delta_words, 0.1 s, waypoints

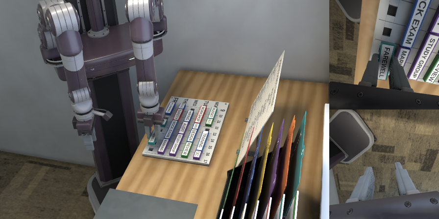R -353 1028 1231, 0 100 0, -2 0 -100, 42. L -125 1058 1289, 0 100 1, 97 0 -25, 24. Base. Camera 1106, -5 59 81, 100 8 0

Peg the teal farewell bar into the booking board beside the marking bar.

R right 1 tipaway 0 L left 8 down 14 near 9 cw 3 close 24 B500500499
